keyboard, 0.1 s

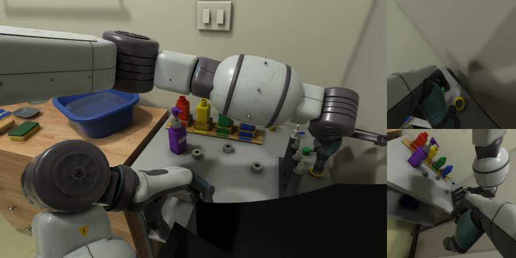R -19 395 249, 35 92 -17, 68 -12 72, 50, tips 22 23 154, 30 93 155, 6 93 154. L 368 450 483, 2 100 2, -51 3 -86, 29, tips 24 -24 133, 25 -92 135, 8 -54 93. Base. Camera 1306, -1 57 82, 100 2 0

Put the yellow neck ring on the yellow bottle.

L> f6
